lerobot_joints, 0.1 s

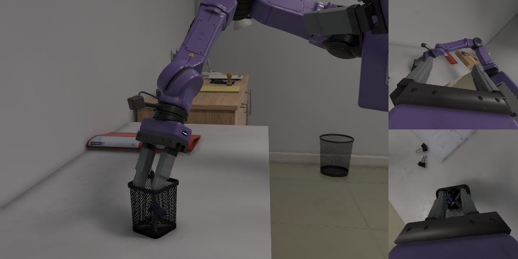R joints 120 42 32 93 92 32 17, 626 -271 831, 46 15 -88, 31 -95 0, 36. L joints 134 41 40 96 57 -71 116, 514 53 1149, -8 -99 -7, -91 4 42, 94. Torso joints 690. Camera 1019 423 1119, -57 -79 -22, -81 59 0
{"right_j1.pos": 119.9, "right_j2.pos": 41.9, "right_j3.pos": 32.3, "right_j4.pos": 93.2, "right_j5.pos": 91.6, "right_j6.pos": 32.0, "right_j7.pos": 17.4, "right_grip.pos": 39, "left_j1.pos": 134.3, "left_j2.pos": 41.5, "left_j3.pos": 40.0, "left_j4.pos": 95.5, "left_j5.pos": 56.5, "left_j6.pos": -70.6, "left_j7.pos": 116.4, "left_grip.pos": 100, "t1.pos": 689.8}

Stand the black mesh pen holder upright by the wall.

{"right_j1.pos": 123.5, "right_j2.pos": 43.8, "right_j3.pos": 31.8, "right_j4.pos": 95.8, "right_j5.pos": 90.2, "right_j6.pos": 32.1, "right_j7.pos": 18.4, "right_grip.pos": 39, "left_j1.pos": 134.4, "left_j2.pos": 41.5, "left_j3.pos": 40.0, "left_j4.pos": 95.7, "left_j5.pos": 56.5, "left_j6.pos": -70.6, "left_j7.pos": 116.4, "left_grip.pos": 100, "t1.pos": 689.8}
